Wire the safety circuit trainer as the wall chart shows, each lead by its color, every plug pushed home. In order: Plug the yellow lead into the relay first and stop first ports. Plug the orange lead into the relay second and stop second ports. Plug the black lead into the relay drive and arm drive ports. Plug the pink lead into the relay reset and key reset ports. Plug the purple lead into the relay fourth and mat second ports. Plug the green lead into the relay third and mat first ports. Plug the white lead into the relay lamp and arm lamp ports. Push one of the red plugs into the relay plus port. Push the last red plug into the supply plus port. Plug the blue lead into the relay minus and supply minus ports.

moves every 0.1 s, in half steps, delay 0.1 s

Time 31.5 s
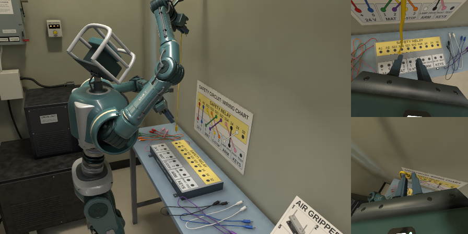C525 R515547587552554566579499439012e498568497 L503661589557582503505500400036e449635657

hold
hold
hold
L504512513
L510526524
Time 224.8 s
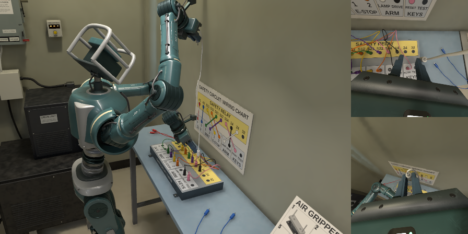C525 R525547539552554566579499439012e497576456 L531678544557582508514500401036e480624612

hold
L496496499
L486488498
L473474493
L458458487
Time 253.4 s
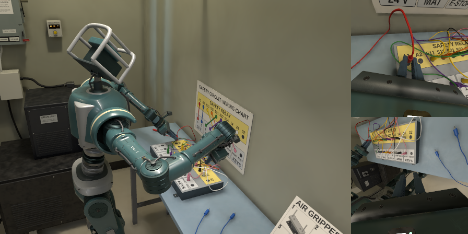C525 R537661497479585549551552432021e491627423 L511710630572570503505500400012e415644669

L500512500e506500499
L500512500
L500510500
L498510500
hold
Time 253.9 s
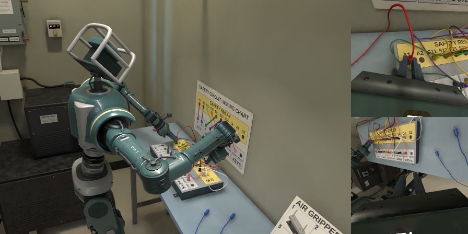C525 R537661497479585549551552432021e491627423 L511713630572570503505500400012e416644669

hold
hold
L500512502
L498522502
L498526502
R502500500 L498528502
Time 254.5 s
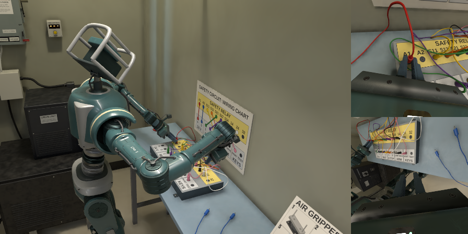C525 R536660497480585549551552432021e491627423 L511715630573569503505500400012e416645669

hold
L498520502
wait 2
L498510502499500506514
L498502502499500506509
L500498500
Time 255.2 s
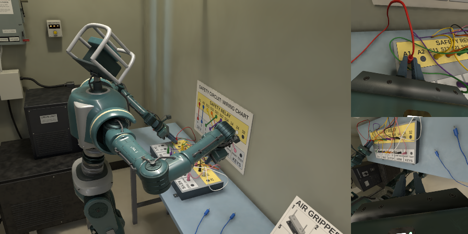C525 R537661497480585549551552432021e491627423 L511716630573569503505499400014e415646669

hold
hold
hold
L494494501
L488484500
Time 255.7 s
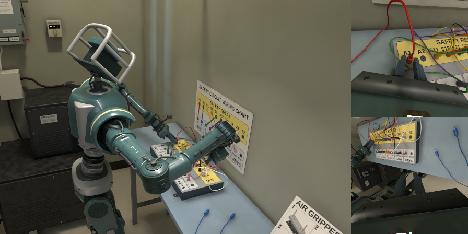C525 R537660497479585549551552432021e491627423 L511716630571570503505499400021e416646669

L480470501502500502500
L476458500505502509500
L478446498507506517500
L484438497508508524500e505446509
L488432500509510530500
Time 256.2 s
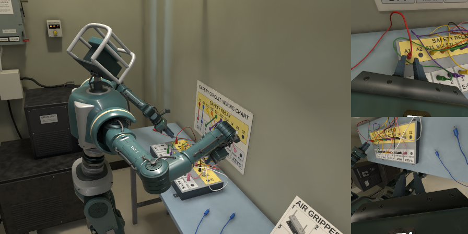C525 R537660497480585549551552432021e491627423 L505705630565576504502504400021e412640670

L489430502510512534500
L487438506512514535500
L485454516512514535500
L482482533512512535500
L479506549510512534500
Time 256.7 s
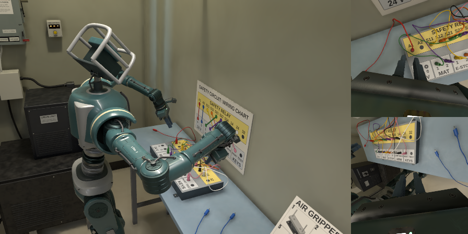C525 R537660497480585549551552432021e491627423 L501690633540591507487513402021e417627671

L478520557510512534500
L477526563512514535500e519490495
L475530565514514535500
L475528563512512535500
L475528563512512535500
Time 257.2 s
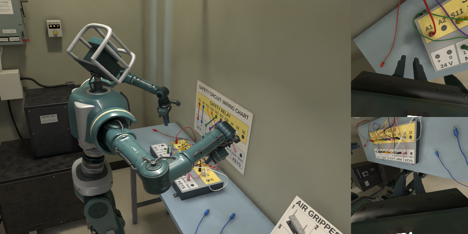C525 R537661497480585549551552432021e491627423 L495696649510598514470517406021e421624670

L477530565512512535500
L477530563514512535500
L475528563515512533500
L477526563513512533500e532504489
L477528563512512535500e535506488
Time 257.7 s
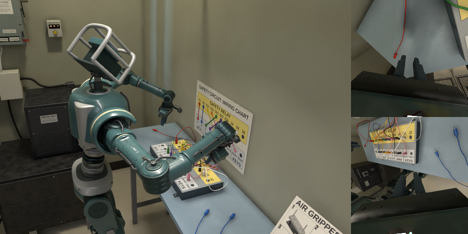C525 R537660497480585549551552432021e491627423 L488703666482595526454515412021e428626668

L477528563512514535500e539510484
L477530563512514535500
L480530555513512533500
L484532544515512533500
L491534529513512531500
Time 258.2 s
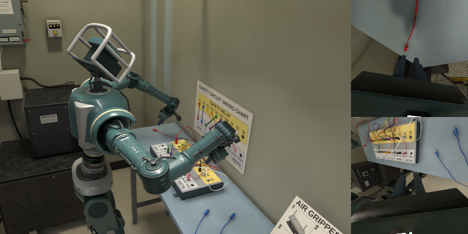C525 R537660497480585549551552432021e491627423 L483712682457581540441508420021e439630664

L496534513511512528500
L499528504508510522500
L500520500507506515500
hold
L500504500502502502500
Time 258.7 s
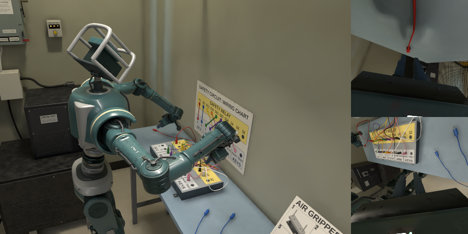C525 R537660497480585549551552432021e491627423 L482719684445567550433501425021e450638657

hold
hold
L495506507498498500500
L487512516498494500500
L479520525500492500500
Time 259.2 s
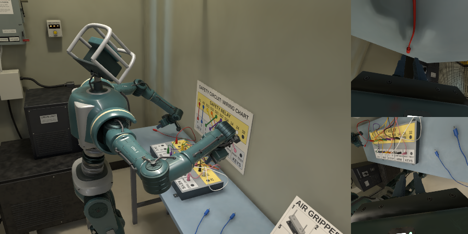C525 R537660497479585549551552432021e491627423 L481720686444567549434500425021e450639656

L476526530500492500500
L477528528500492500500
L480526523498494500500
L485524514
L490522510
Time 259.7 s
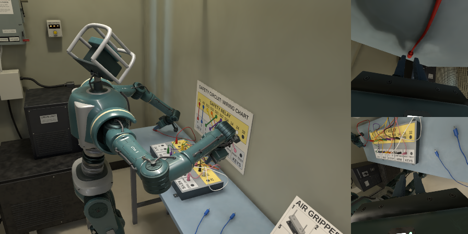C525 R537660497480585549551552432021e491627423 L475727692441567545439499421021e448644656

L493518507
L495512503
L498506502
L500502500
hold
L500502500500500500479
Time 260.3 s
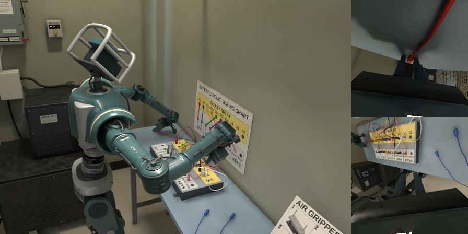C525 R537660497480585549551552432021e491627423 L474730694441567545439499421021e448647656

hold
hold
hold
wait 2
L500490498
L503476494500498498500e494476509
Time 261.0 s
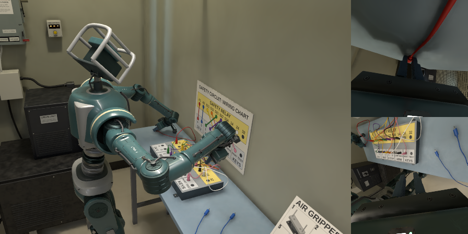C525 R537660497480585549551552432021e491627423 L474730694441567545439500421012e448647656

L513458484497496493500e496458513
L524446468493494491500e491456515
L539440450492492486500e494456511
L549440437491490482500
L557438429489490480500
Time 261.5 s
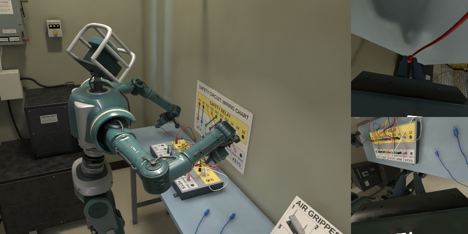C525 R537660497479585549551552432021e491627423 L479719687445573541442501419012e446637659

L557440429489490480500
L557440429489488480500
L557442427488488478500
L559440427488490478500e512466492
L557442429489490480500
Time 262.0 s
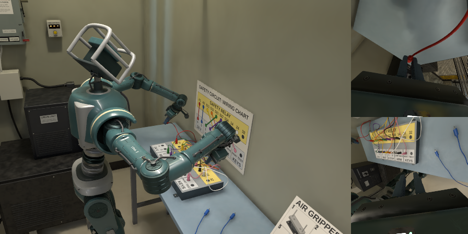C525 R537660497479585549551552432021e491627423 L494702667457586528451503413012e447629659

L557446427489488480500
L560450425489488480500
L562452425490490478500
L562454423488490478500e524478480
L562458421488490478500
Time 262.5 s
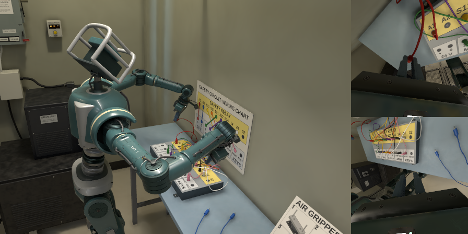C525 R537660497479585549551552432021e491627423 L510687647473595515460504408012e452623655

L560458423490490478500
L545466429490488476500
L520480441490488476500
L481500458491488472500
L446518474493488468500e418504561
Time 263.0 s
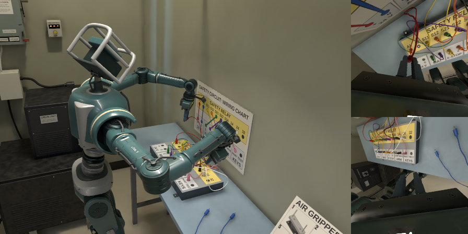C525 R537661497479585549551552432021e491627423 L523678628493600504471502404012e456619652

L420530484494486466500e393510569
L409536488494486464500e384516561
Re500498502 L405538488496486467500
L405538488496486467500
L413542489496488467500
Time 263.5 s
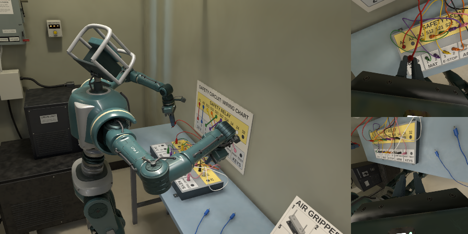C525 R537661497479585549551552432021e491628423 L502685623524597501484504401012e429622668

L426548491496488467500
L453556492496486465500
L474564496496486465500
L492566499495488469500
L504562503497490471500
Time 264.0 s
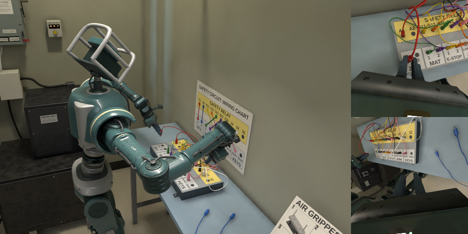C525 R537660497479585549551552432021e491627423 L486699621554584502499503400012e405633672

L511548506499492480500
L515532507500496488500
L515516507499498494500
L511506506
hold
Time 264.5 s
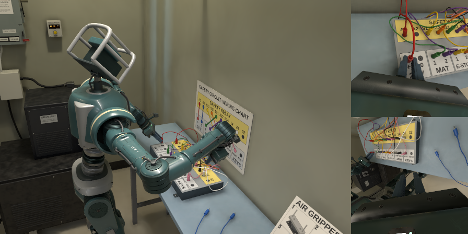C525 R537660497479585549551552432021e491627423 L489710622567574503505500400012e404640671

hold
hold
L500500500
hold
hold
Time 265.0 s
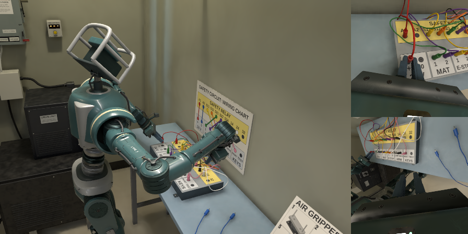C525 R537660497479585549551552432021e491627423 L489711622567574503505500400012e404640671

L500504500
L502508500
L502510500
L500512500
L498514500
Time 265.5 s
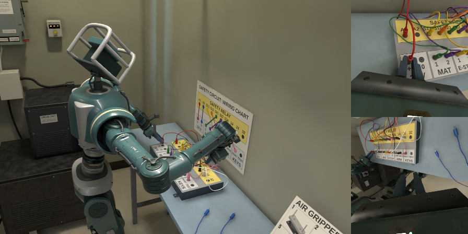C525 R537660497479585549551552432021e491627423 L490712622567574503505500400012e405641671

L500516500
L500518500
L500520500
L498524500
L498526500500500502500
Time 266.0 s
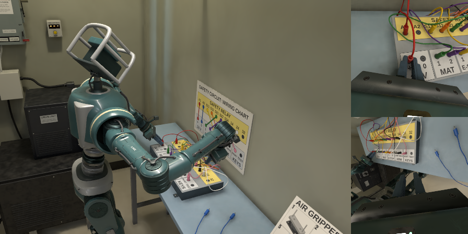C525 R536660497480585549551552432021e491627423 L490715622568573504505500400012e405643670

L498520500
L498520502
hold
hold
L498508500499500504514
L498500500499500504509
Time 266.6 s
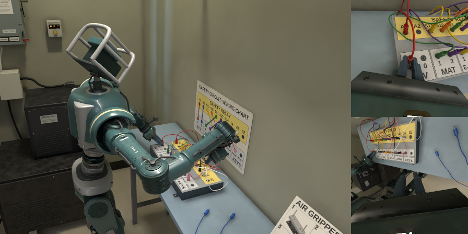C525 R536661497480585549551552432021e491627423 L489716622569573504505500400013e405643670

L502492500
L500492500
hold
hold
hold
hold
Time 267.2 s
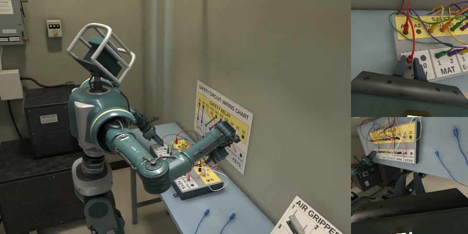C525 R537660497480585549551552432021e491627423 L489715622568574504505500400021e405643670

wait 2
R500502502500502502500
R503506507501508504500
R508514514506520511500
R516524523510536522500
R524534528513550533500
R533544534517564542500
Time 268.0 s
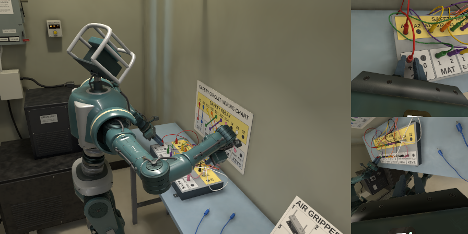C525 R538663500480581555536559427021e491628423 L489715622568574503505500400021e405643670

R541554531518576548500
R549564523517586556500
R557574512517594564500
R563586497519600568500
R565596477517602568500
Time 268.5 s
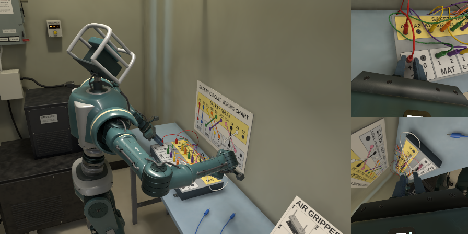C525 R550679507494564577452566442021e492631423 L489715622568574503505500400021e405643670

R560604458515602566500
R553608440514600561500
R543606428511592555500
R531598424508584546500e489516496
R518582428506572538500e490516496
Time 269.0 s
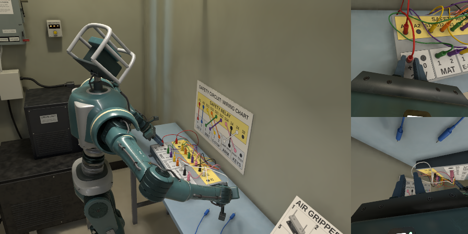C525 R565706495530561574405522521021e491635423 L489715622568574503505500400021e405643670

R509566437505556527500
R506544454503538517500
R502524476501520508500 L500502500
R499508492
hold
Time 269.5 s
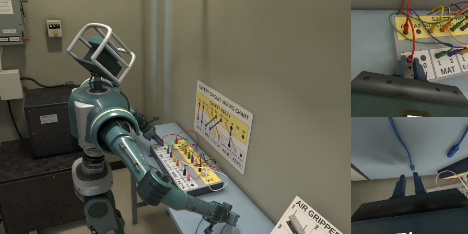C525 R568722481546567559421500562021e489638423 L489715622568574504505500400021e405643670

hold
R500500500500500500500
hold
R502500502
R504504511
R508510522
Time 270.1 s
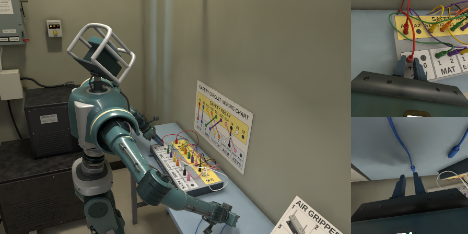C525 R568722481546567558422500562021e489638423 L489716622568574503505500400021e405643670

R513514533500498500500
R514518539e517528517
R515520533e515530517
R510522524500500502500e515524517
R509520516
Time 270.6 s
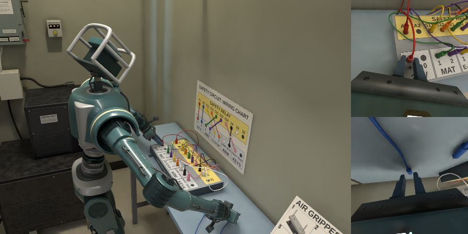C525 R571727489546567559421500561021e493644427 L489716622567574503505500400021e405643670

R507520509
R505518505
R503512505
hold
hold
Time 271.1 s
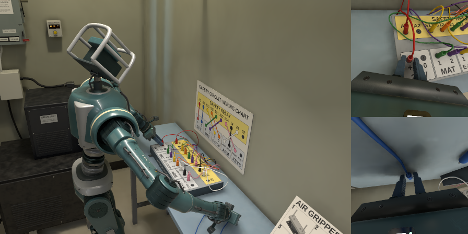C525 R572730491545567559421500561021e496648429 L489716622568574503505500400021e405643670

R500504502500500500479
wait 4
R502504500
hold
hold
R502498500 L496494499
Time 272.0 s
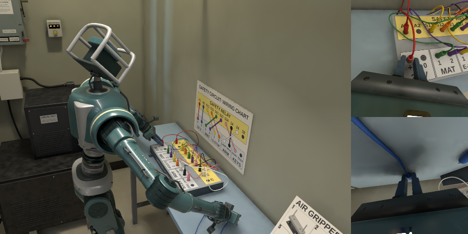C525 R572730491545567559421500561012e496648429 L489716622568574503505500400021e405643670

R500488500 L490486498
R500470500498498498500 L482470499500500502500
R498454502495496493500 L476454500
R495436503492492490500 L476434500493506507500
R493420503490490488500 L482418499488510512500
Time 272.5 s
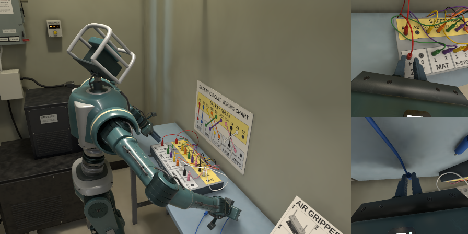C525 R572723492546567558420504560012e495643428 L485708622566575503505500400021e400640671

R491414503486488485500 L489414492485512518500
R489414504485486483500 L494418487484512524515
R491408507483484481500e482480487 L503422470489508527500e532466505
R489400506481482479500e484486489 L512428451498502526500e586464509
R487394506480482476500 L521432435508496524500
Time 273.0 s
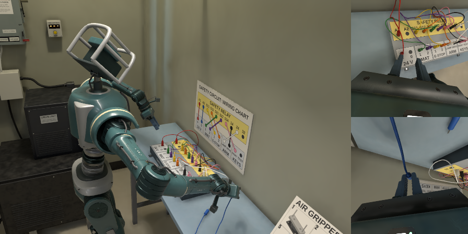C525 R570699493549568555415524547012e489632422 L483686618550586489497489401036e395629671

R487392504480482474500 L527438426514490515500
R489394504480480476500 L530442420516490503500
R489394506477480478500 L532442418513492494500
R486394508477482478500 L532442420509494485500e612450452
R487394506477482478500 L529446424503496480500e587454454
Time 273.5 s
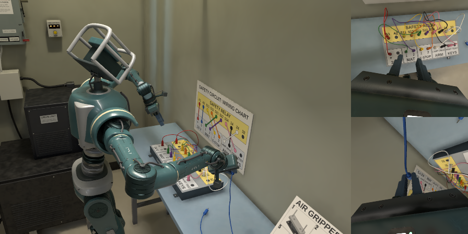C525 R566670494555567550417550525012e480628417 L490669597546589502505500400036e431618667

R487394506477482478500 L523456439501500482500
R487394506477482478500 L518470456498502486500
R489394506477480478500 L510482475
R489394506477480480500
R489394506475482479500
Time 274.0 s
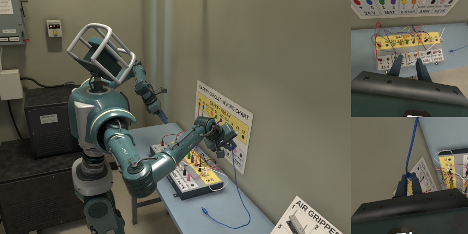C525 R563641495560565547428569498012e480626417 L495660585556583503505500400036e446610657

R489394506475484479500
R489394504475484479500
R489396504475482479500e544482528
R489394504475482479500e544472530 L500500500500500498500
R489394504475484479500
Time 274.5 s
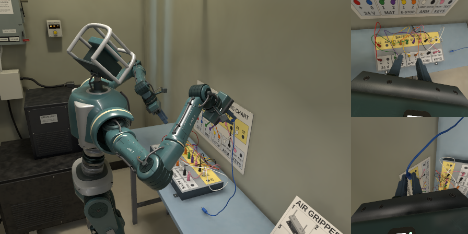C525 R560613497565563542445578469012e490624422 L495660585557582503505500400036e446610657

R489394504473484479500
R489396506473484481500
R489394504473484481500
R489394504473484481500
R489396504473484481500e522436548
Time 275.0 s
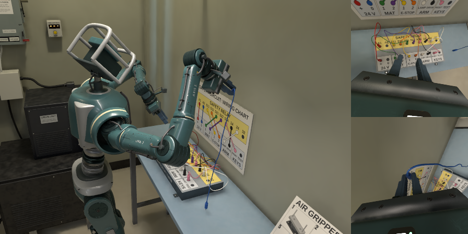C525 R557584498570561538466575443012e502612434 L495660585557582503505500400036e446610657

R489394504473484481500e514430549
R489396502473486481500e508428550
R489400504475486481500e493426543
R491410505478486484500e482430535
R493426503482490487500e482444531
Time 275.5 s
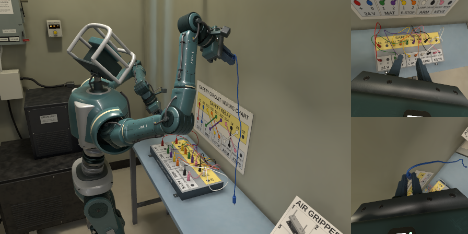C525 R554556499574558534487562422012e505593447 L495661585557582503505500400036e446610657

R496444501486492489500
R498462500489494492500
R498480500
R500494500498500498500
hold
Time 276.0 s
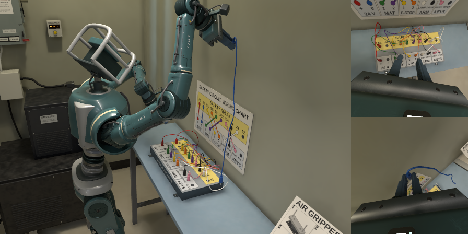C525 R553545499576556532496554416012e502583454 L495660585557582503505500400036e446610657

R500500500
hold
hold
hold
R500498500
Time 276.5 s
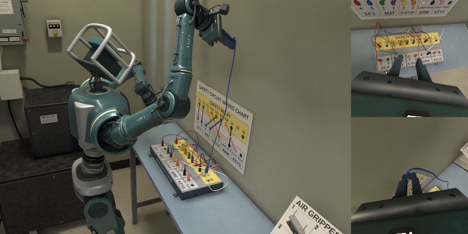C525 R553545499576556532496554416012e502583454 L495660585557582503505500400036e446610657

hold
hold
hold
hold
hold
